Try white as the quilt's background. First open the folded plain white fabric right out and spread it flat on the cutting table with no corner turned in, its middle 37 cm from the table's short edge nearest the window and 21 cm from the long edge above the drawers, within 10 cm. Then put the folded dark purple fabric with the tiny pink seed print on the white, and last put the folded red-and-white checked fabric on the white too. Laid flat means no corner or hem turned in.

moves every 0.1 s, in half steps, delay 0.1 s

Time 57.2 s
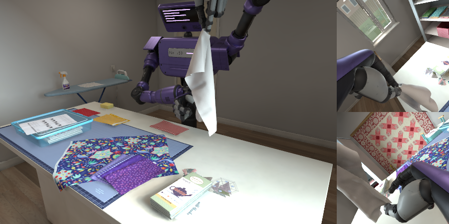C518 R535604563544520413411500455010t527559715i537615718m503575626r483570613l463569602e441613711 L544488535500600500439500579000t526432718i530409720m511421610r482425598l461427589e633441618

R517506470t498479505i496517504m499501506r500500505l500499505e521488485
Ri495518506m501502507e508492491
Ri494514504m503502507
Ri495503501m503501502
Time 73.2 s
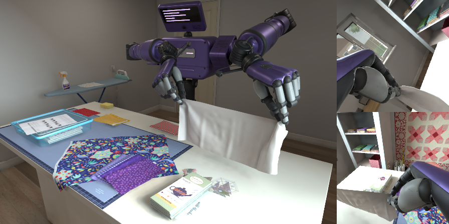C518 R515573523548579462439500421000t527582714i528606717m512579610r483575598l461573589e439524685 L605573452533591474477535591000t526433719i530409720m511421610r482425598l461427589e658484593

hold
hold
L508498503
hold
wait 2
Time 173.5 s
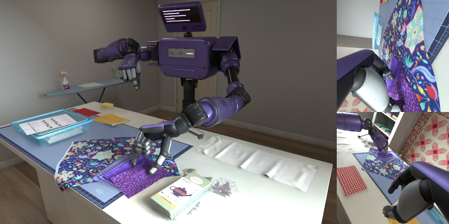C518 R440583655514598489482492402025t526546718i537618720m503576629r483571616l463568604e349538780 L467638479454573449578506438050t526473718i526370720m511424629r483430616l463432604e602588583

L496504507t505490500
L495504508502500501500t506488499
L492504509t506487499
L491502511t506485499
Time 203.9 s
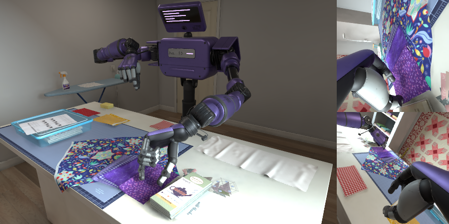C518 R440583655514598489482492402025t526546718i537618720m502576629r482570616l462568604e349538780 L479635452471571436592502461032t526459718i526377720m511424630r483429616l463432604e601581580

hold
L503496502
hold
hold
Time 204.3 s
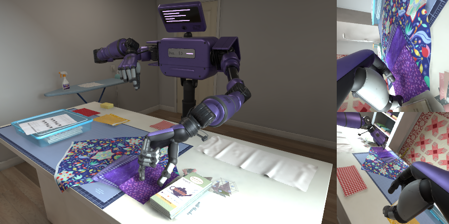C518 R440583655514598489482492402025t526546718i537618720m502576629r482570616l462568604e349538780 L479636451471571435592502461032t526459718i526377720m511424630r483429616l463432604e601581580

L502500504
L501504506
L501506506
L502504504
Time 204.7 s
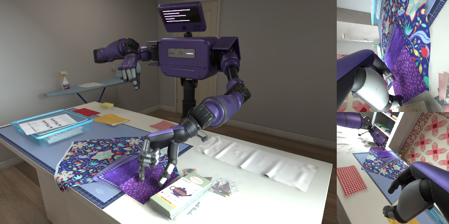C518 R440583655514598489482492402025t526546718i537618720m502576629r482570616l462568604e349538780 L479637452471571436592502461032t526459718i526377720m511424630r483429616l463432604e601582580

L503502502
L505502503
L504504505
L502504504
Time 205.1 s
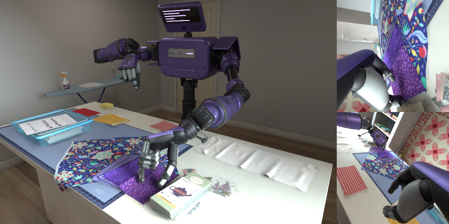C518 R440583655514598489482492402025t526546718i537618720m502576629r482570616l462568604e349538780 L479638452471571435592502461032t526459718i526377720m511424630r483429616l463432604e600582580

L503504502t501500500
L503506502
L503508502i500501499
R502500501 L503496502t503499500
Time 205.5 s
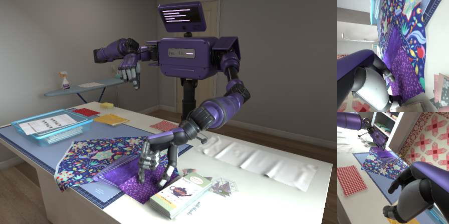C518 R440583655514598489482492402025t526546718i537618720m502576629r482570616l462568604e349538780 L479639452471570435592502461032t525459718i526377720m511424630r483429616l463432604e600583580

hold
hold
hold
Lt503499500
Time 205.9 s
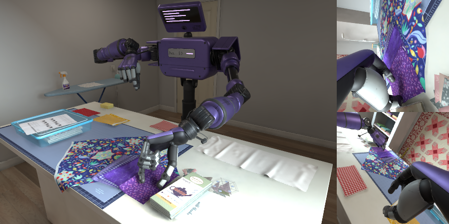C518 R440584655514598489482492402025t526546718i537618720m502576629r482570616l462568604e349539780 L479639452471571435592502461031t525458718i527378719m511424630r483429616l463432604e600582580

hold
hold
L505500503t504499500
L505502503
hold
R502498501 Lt504500500
L503504502
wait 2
Rr501500500 Lt503497500i500502500
L506504502t502495500i500503500
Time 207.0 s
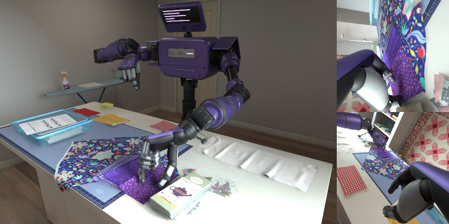C518 R440583655514598489482492402025t526546718i537618720m502576629r482570616l462568604e349538780 L479639452471570435592502461031t525458717i527378719m511424630r483429616l463432604e600583580

L509506501t501495500
L510506499i500504500
Rr499500500 L510504499t502495500
L510506499i500504500
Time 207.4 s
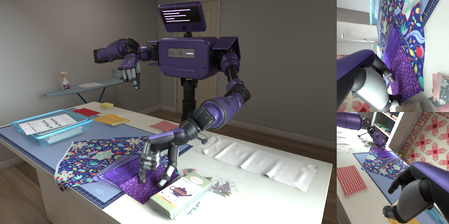C518 R440583655514598489482492402025t526546718i537618720m503576629r483570616l463568604e349538780 L480639452471570435592502461026t524455717i526380719m511424629r483429616l463432604e601583580

L513506499t502496500i500505500
L513506499502500501500t503496500i500505500
L511506498t503496500i500506500
L511508498i500506500
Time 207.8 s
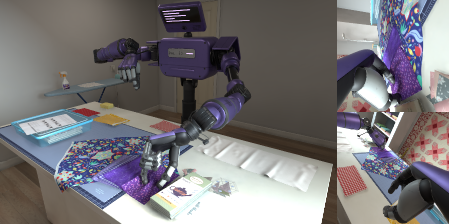C518 R440583655514598489482492402025t526546718i537618720m502576629r482570616l462568604e349538780 L481639451470570435592503461020t523450717i526384720m511424629r483429616l463432604e601583580

L511508498t503497501i501507500
L513508499t503497501i501507500
L513508499503502499500t503497500i501508499
L514508497t503495500i501509499
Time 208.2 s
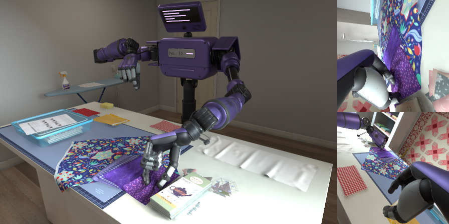C518 R440583655514598489482492402025t526546718i537618720m502576629r482570616l462568604e349538780 L482639451470570435592503461014t524446718i526388721m511424629r483429616l463432604e602583580

L514508497t503495500i501509499
L513510499
L513510499t502495500i501508499
L514510497t502495500i500503499
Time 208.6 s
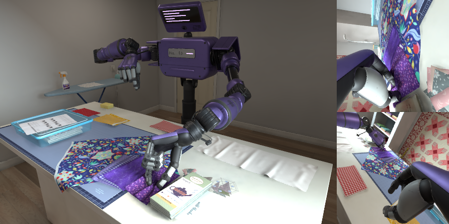C518 R440583655514598489482492402025t526546718i537618720m502576629r482570616l462568604e349538780 L483639450469571436591504460007t524442718i527394720m511424630r483429616l463432604e601582580

L514510497500500500500t502495500
L513510499t502495500
L513508499t502495500
L510508499t502495500
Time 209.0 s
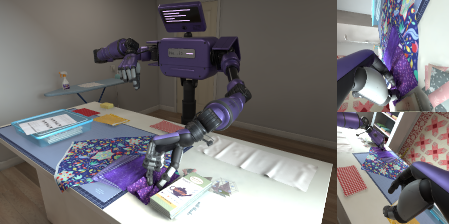C518 R440583655514598489482492402025t526546718i537618720m502576629r482570616l462568604e349539780 L484639450468570436591504459002t524437718i527394720m511424630r483429616l463432604e602583580

Lt502495500
Lt502494500
L506508502501498498500t503494500
Lt503493499
